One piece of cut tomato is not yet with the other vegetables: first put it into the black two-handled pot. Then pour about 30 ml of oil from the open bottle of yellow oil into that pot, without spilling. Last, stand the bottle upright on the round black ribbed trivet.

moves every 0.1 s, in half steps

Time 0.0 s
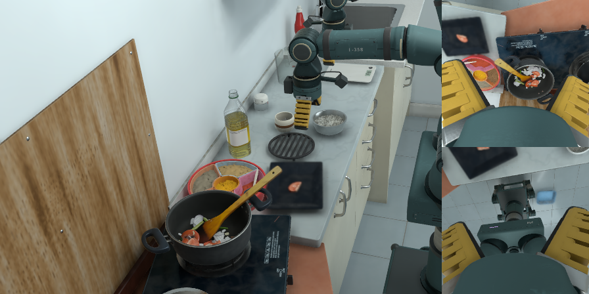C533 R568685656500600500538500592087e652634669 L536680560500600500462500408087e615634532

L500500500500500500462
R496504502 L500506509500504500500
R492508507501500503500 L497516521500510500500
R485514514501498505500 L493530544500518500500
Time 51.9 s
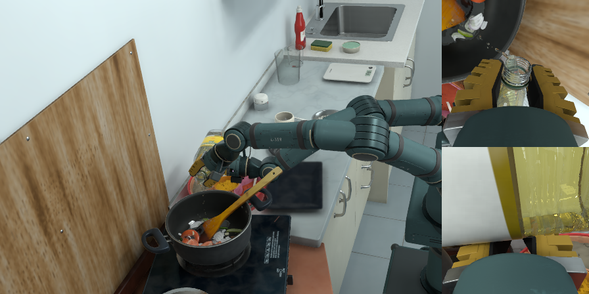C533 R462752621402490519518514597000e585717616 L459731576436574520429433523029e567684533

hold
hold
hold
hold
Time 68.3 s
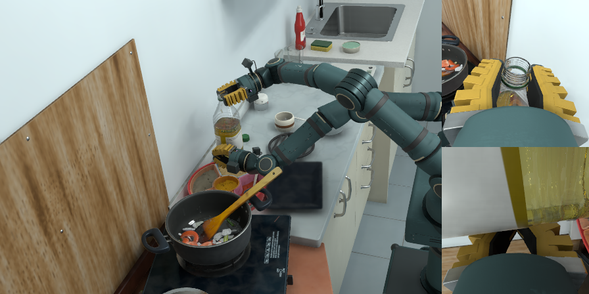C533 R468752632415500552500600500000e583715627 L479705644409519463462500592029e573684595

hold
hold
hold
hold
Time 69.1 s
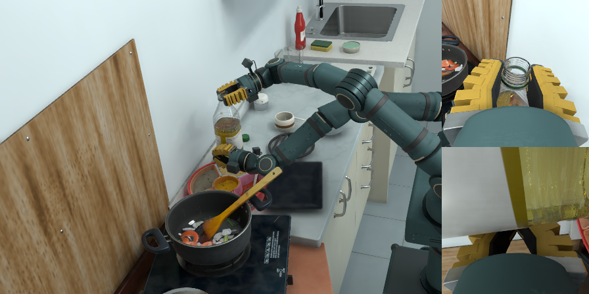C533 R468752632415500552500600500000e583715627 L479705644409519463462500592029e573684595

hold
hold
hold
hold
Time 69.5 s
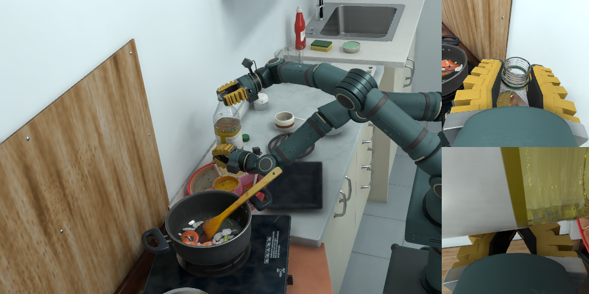C533 R468752632415500552500600500000e583715627 L479705644409519463462500592029e573684595

hold
hold
hold
hold
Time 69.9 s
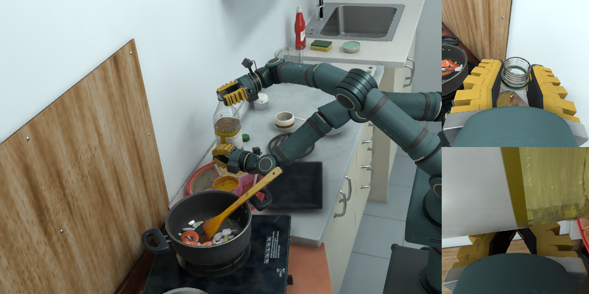C533 R468752632415500552500600500000e583715627 L479705644409519463462500592029e573684595

hold
hold
R515500490500496500500
R531502478500492500500e513462489
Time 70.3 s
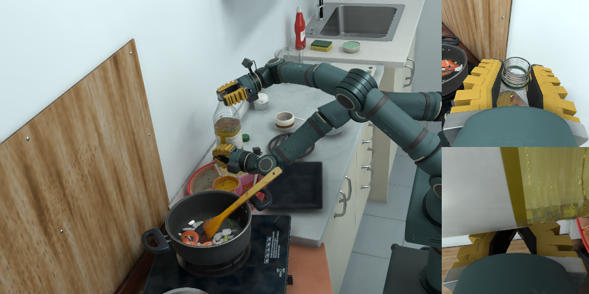C533 R469752632414500551500600500000e583713627 L479705644409519463462500592029e573684595

R549502466500488500500
R566502461500484500500
R580502472500484500500
R588504495500484500500
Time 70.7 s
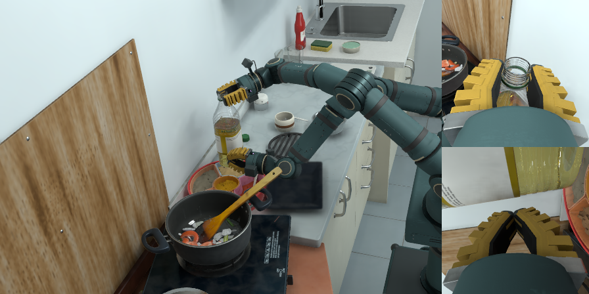C533 R482753625409500542500600500000e589700626 L479705644409519463462500592029e573684595

R584504530500488500500
R579504563
R573502583
R565502588
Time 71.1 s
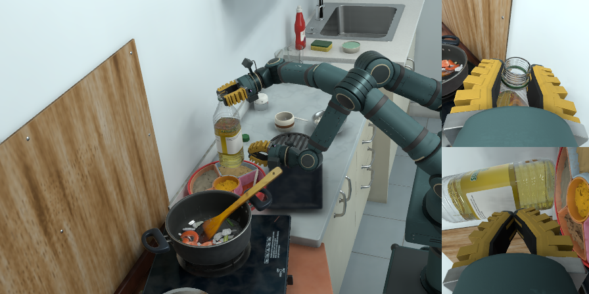C533 R499754635407500537500600500000e595688634 L479705644409519463462500592029e573684595

R564502589502500501500e523468548
R563502591e523472548 L503496502
R564500594503498499500e525472553 L511498509500504500500
R562498593503498499500e524474555 L521498519500510500500
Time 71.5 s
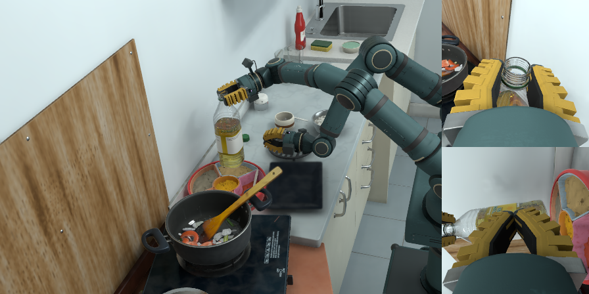C533 R512754654407500536500600501000e600681645 L480705645409519463463500593029e573684595

R562500593504496500500e526478556 L535498531500516500500
R559500591505496499500e526482556 L544498539500520500500
R559498594505494499500e529484558 L555502550500524500500
R558496593507494499500 L561502555500526500500
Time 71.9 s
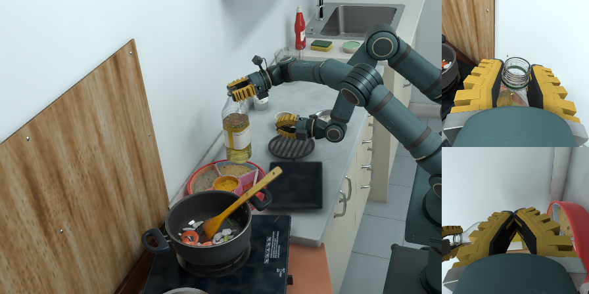C533 R525754674405500532501600504000e606677657 L488706653405519477476500597029e577679593

R559498594508494498500 L565502560500528500500e517480491
R558496593508494498500 L565502560500530500500
R558496593507492499500 L563502559500530500500
R557498590507492499500 L561502558500528500500
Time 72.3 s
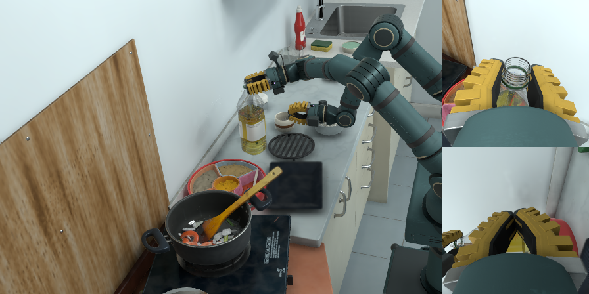C533 R537753694404499528502599510000e612675669 L502707666402519497497500600029e581675592

R559498594508494498500e532498548 L563502559500528500500
R558496593506494497500e530500545 L566506558499530502500
R556496592505494499500e530502545 L563510559499530502500
R558496593507494499500e527506545 L562516561500528500500
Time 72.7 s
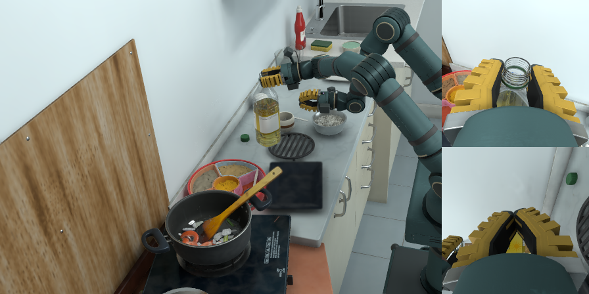C533 R549753713403499523503599515000e619675680 L515709678403519518519500598029e584673592

R559498594508492498500e527510545 L560524560498526499500
R559496594508492498500e525512544 L558528556500524500500
R557498590507494499500e522516542 L552534550500522500500
R555498589507494499500e518518540 L545536546500520500500
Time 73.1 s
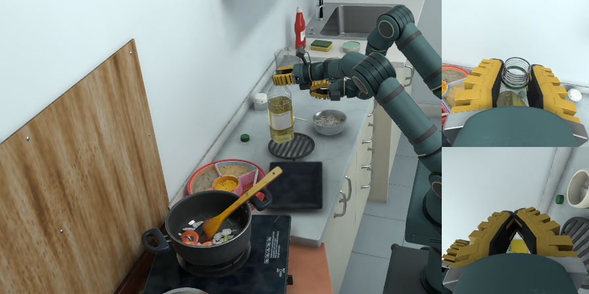C533 R561752733402499518503598521000e624677689 L527716690408519535536500593029e585674596

R553498585505494499500e515520538 L539536541500516500500
R546498572505494499500 L533532535500512500500
R536498555505496499500 L526526524500510500500
R523498536 L516518516499508502500
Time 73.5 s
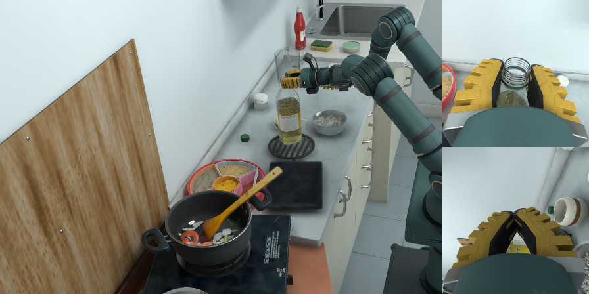C533 R571752749401500514503597525000e627681697 L534723698412519544545500589028e585677601

R511498518 L508506507
R504498505500500500500
L501496498
hold
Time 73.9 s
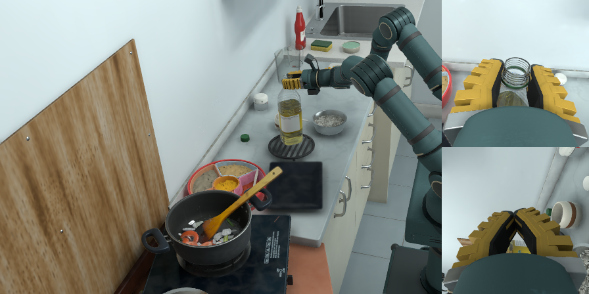C533 R573752752401500513503597525000e628682698 L535725699413519546547500588028e585677602

hold
hold
L501506498
L501516498
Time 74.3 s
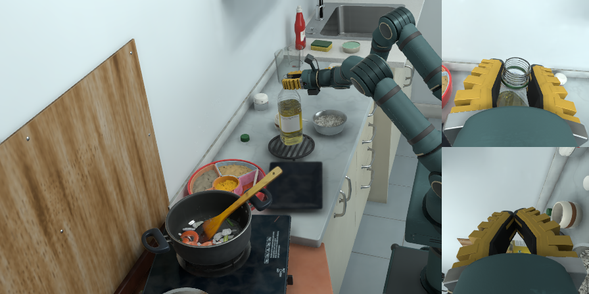C533 R573752751401500513503597525000e628682698 L535725699413519546547500588028e585678602

L500522500
L500518500
L501514498
L501510498
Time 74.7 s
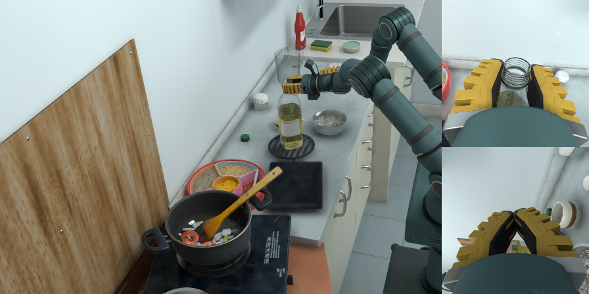C533 R572752751401500513503597525000e628682698 L535730699413519546547500588028e584679603

hold
hold
L502506501500500500540
L500508500500500500540
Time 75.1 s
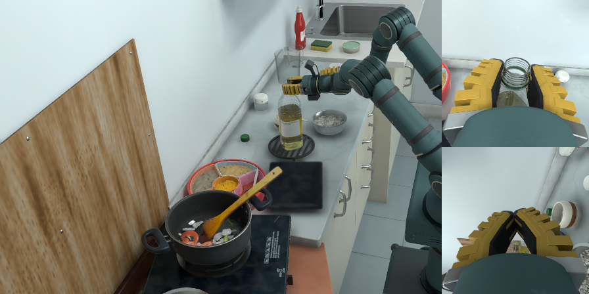C533 R573752751401500513503597525000e628682698 L535730699413518546547500589029e584680604

L500508500499500497540
L497508501499500497540
L497506501498500499540
L500502500500500500526
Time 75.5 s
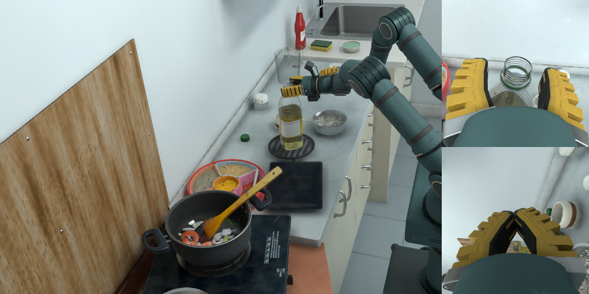C533 R572752751401500513503597525000e628682698 L535731699413519546546500589067e584680604

hold
hold
L500500500
hold
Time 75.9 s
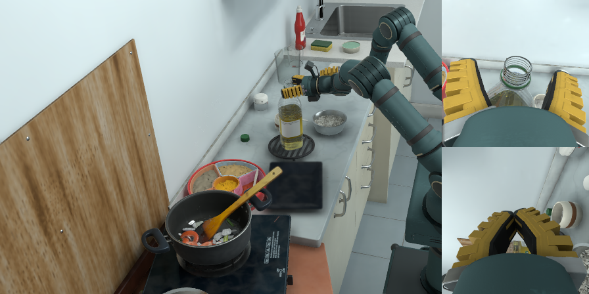C533 R573752751401500513503597525000e628682698 L535731699413519546546500589074e584680604

hold
L510498494
L523496488
L540490479e509482484
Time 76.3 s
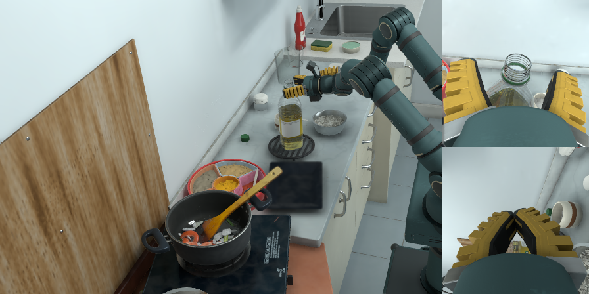C533 R572752751401500513503597525000e628682698 L537731698413519546547500588074e585679603

L551486471e513474477
L553478459e518464469
L553470452
L547466451
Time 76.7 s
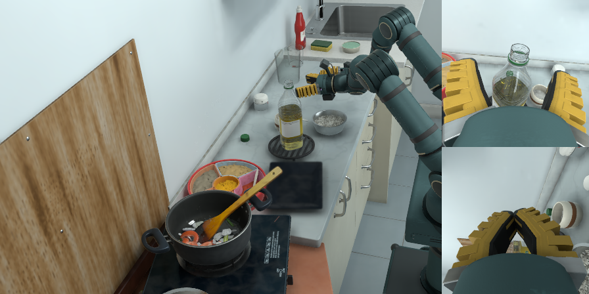C533 R573752751401500513503597525000e628682698 L548726690413519546547500588074e588672596

L537468455
L526474466
L516484477
L509492489
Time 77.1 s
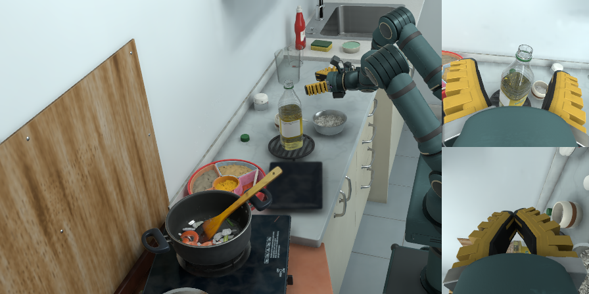C533 R573752751401500513503597525000e628682698 L554721682413519546547500588074e592666589

hold
hold
hold
hold
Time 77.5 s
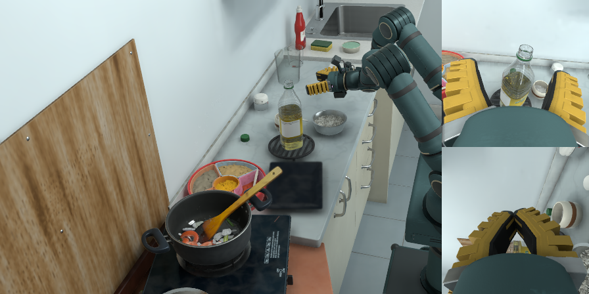C533 R573752751401500513503597525000e628682698 L555721682413519546547500589074e593665589

hold
L497500501
hold
hold
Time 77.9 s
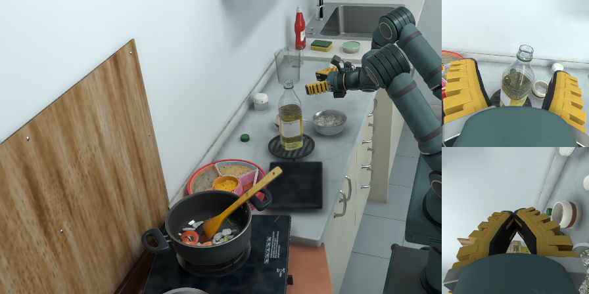C533 R573752751401500513503597525000e628682698 L555721682413519546546500589074e592665589

hold
R500500500500500500540
R500500500500500500540
R500500500500500500540
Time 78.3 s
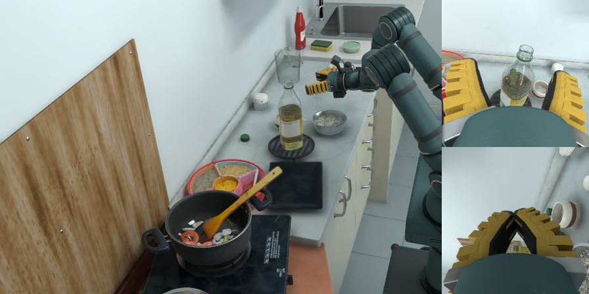C533 R573752751401500513503597525000e628682698 L555721682413519546546500589074e592665589

R500500500500500500540
R500500500500500500540
R500500500500500500540
R500500500500500500524
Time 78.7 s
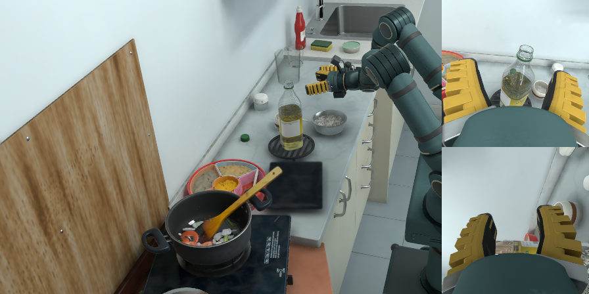C533 R573752751401500513503597525061e628682698 L555721682413519546546500589074e592665589

hold
hold
hold
hold
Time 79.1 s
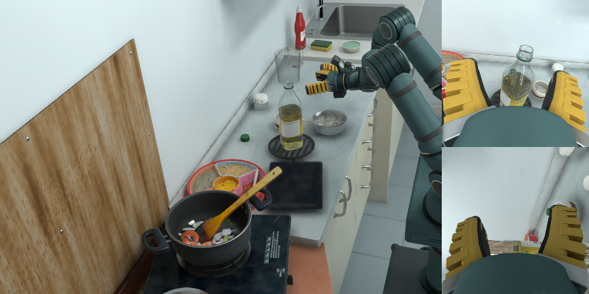C533 R573752751401500513503597525070e628682698 L555721682413519546546500589074e592665589

hold
hold
hold
R497502501
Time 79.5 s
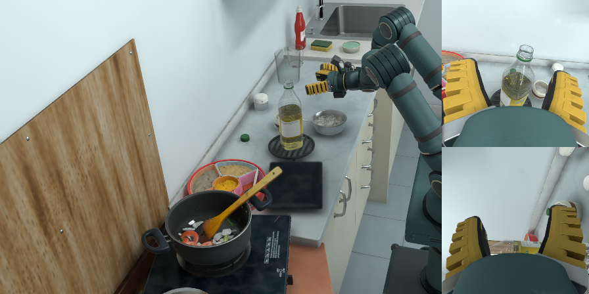C533 R573752751401500513503597525070e628682698 L555721682413519546546500589074e592665589

hold
hold
hold
hold
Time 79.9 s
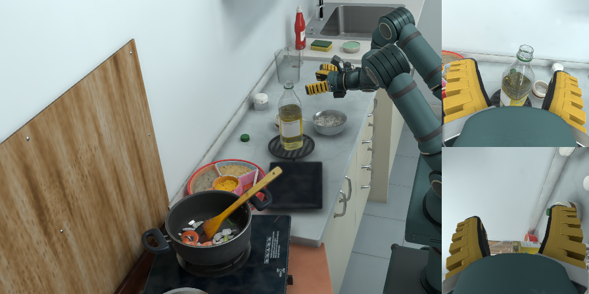C533 R572752751401500513503597525070e628682698 L555721682413519546546500589074e592665589

hold
hold
hold
hold
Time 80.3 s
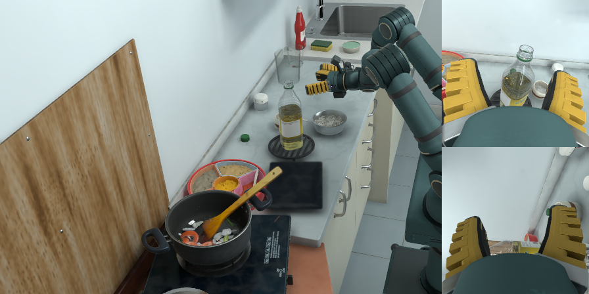C533 R572752751401500513503597525070e628682698 L555721682413519546546500589074e592665589

hold
hold
hold
hold
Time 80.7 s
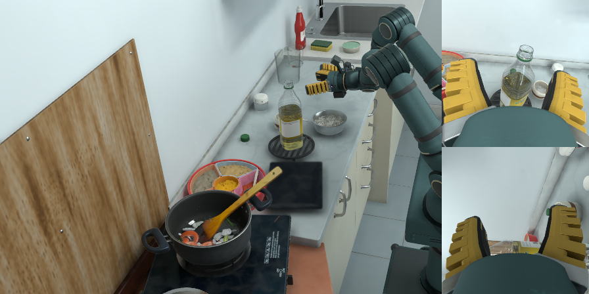C533 R572752751401500513503597525070e628682698 L555721682413519546546500589074e592665589

hold
hold
hold
hold
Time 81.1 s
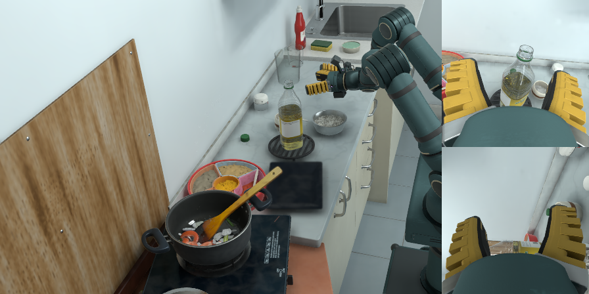C533 R572752751401500513503597525070e628682698 L555721682413519546546500589074e592665589

done
